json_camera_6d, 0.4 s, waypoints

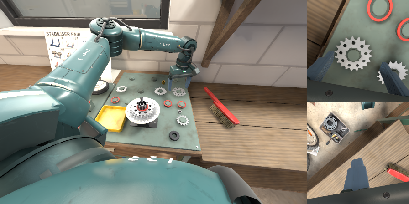R 406 104 174, 0 71 71, -84 -39 39, 0. L 138 -84 569, 0 71 70, -97 16 -16, 90. Base. Head 33 45. Camera 391, 0 -71 -71
{"right": {"position": [0.406, 0.104, 0.174], "rotation": [-0.545, 0.593, -0.592, -0.838, -0.386, 0.385], "gripper": 0.000}, "left": {"position": [0.138, -0.084, 0.569], "rotation": [0.226, 0.688, -0.690, -0.974, 0.156, -0.163], "gripper": 0.090}, "base": [0.000, 0.000, 0.000], "head": [0.580, 0.786]}

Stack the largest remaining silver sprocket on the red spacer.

{"right": {"position": [0.406, 0.104, 0.174], "rotation": [-0.545, 0.593, -0.592, -0.838, -0.386, 0.385], "gripper": 0.000}, "left": {"position": [0.147, -0.074, 0.581], "rotation": [0.226, 0.691, -0.687, -0.974, 0.159, -0.160], "gripper": 0.090}, "base": [0.000, 0.000, 0.000], "head": [0.577, 0.786]}
